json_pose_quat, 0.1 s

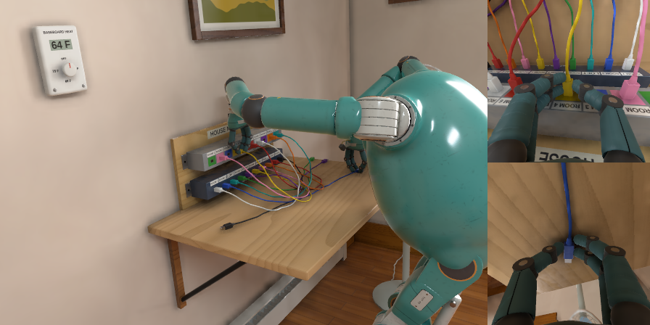R 346 -335 18, -1 -12 -99, 94 -34 3, 13, tips 0 -15 146, 12 16 147, -12 14 148. L 636 56 177, 10 -12 -99, 10 99 -11, 8, tips 0 12 145, 12 -12 146, -12 -14 147. Base. Camera -297 1232 553, 59 -76 -27, -80 -60 -9
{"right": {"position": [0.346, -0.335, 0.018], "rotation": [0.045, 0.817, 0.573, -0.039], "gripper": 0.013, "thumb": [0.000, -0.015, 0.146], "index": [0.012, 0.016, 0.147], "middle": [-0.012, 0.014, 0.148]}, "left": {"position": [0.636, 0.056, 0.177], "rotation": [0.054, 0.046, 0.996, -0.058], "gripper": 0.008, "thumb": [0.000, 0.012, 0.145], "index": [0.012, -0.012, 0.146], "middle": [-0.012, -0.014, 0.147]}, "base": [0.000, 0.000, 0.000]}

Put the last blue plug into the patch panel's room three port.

{"right": {"position": [0.344, -0.335, 0.016], "rotation": [0.043, 0.817, 0.574, -0.041], "gripper": 0.010, "thumb": [0.000, -0.015, 0.145], "index": [0.012, 0.010, 0.146], "middle": [-0.012, 0.013, 0.146]}, "left": {"position": [0.635, 0.056, 0.177], "gripper": 0.000, "thumb": [0.000, -0.005, 0.137], "index": [0.012, 0.000, 0.141], "middle": [-0.012, -0.001, 0.141]}}
